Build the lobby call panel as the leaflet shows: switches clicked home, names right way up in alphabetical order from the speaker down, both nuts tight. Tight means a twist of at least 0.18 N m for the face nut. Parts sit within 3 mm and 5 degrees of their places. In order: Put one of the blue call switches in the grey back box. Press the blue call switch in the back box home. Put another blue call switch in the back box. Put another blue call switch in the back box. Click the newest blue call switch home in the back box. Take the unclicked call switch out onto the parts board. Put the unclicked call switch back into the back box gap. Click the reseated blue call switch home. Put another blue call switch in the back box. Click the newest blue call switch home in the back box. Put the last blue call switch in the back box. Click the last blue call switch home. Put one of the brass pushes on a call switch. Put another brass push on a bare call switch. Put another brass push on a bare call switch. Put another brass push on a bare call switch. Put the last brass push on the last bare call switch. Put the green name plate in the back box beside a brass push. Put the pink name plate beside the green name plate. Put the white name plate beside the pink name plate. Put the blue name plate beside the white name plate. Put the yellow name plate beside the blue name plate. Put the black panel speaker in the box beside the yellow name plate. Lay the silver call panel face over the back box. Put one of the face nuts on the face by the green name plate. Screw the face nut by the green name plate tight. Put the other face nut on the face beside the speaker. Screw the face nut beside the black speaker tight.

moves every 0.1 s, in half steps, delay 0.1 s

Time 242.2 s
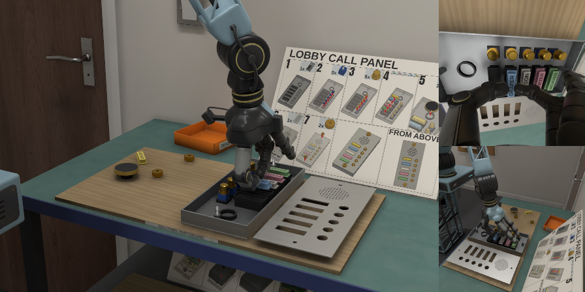C521 R518627535513598513545483588007t500483658i530606670m500514661r470613667e445466496

R500502500502500498500
hold
hold
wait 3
Ri500504498r500501499
hold
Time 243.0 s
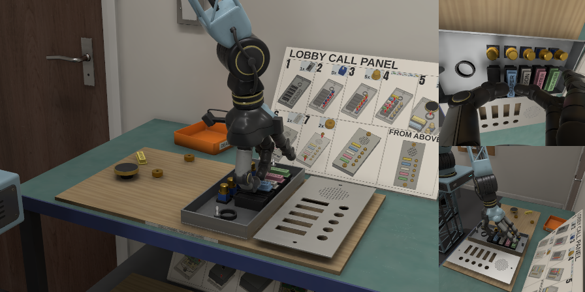C521 R518627535514598513544482588007t500483658i530606670m500514661r470613667e445467496

hold
Ri500503498r500501499
Ri500503498r500501499
Ri500503498
Ri500503498r500502499
hold
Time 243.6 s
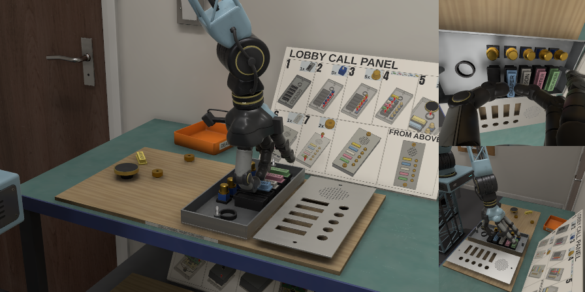C521 R518628535514598513544482588007t500483658i530612667m500514661r470609670e445467496

hold
R500502498504500498500
R500504496508500497500
R502504496508500497500
R504504500
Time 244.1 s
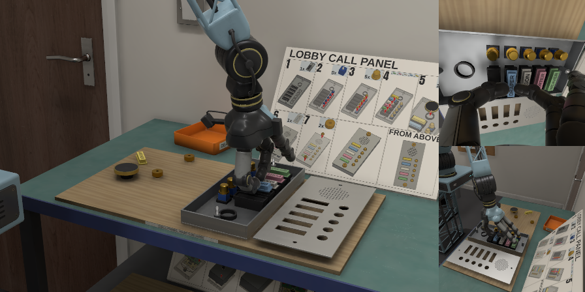C521 R518628535515598515544480587007t500483658i530614666m500514661r470611668e447466493

R504504502502498500500
R502504500
hold
R498502500
R496502500
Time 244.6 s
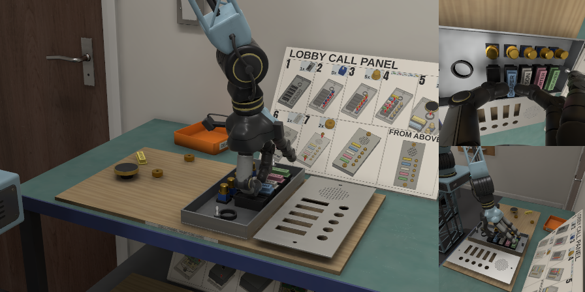C521 R519629534516597518543477587007t500483658i530614666m500514661r470611668e449466491

R496504500
R498504500503500506500
R500504500505500511500
R504502498
R502500498498500504500
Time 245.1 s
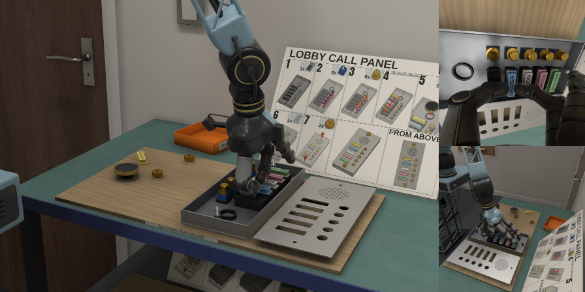C521 R518630534512597520544477587007t500483658i530614666m500514661r470611668e451467489

R500502500495500505500
R500504502493500505500
R502504502492500503500
R500502502494500503500
hold
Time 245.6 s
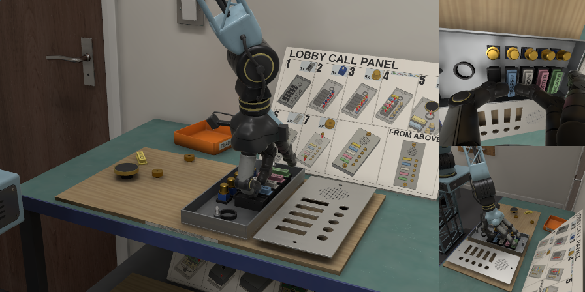C521 R518630534508598516545483588007t500483658i530614666m500514661r470611668e451469492

R500504500498500500500
Ri500503498r500501499
hold
Rt500502499m500498499
Rt500501500i500499501m500499500r500501500
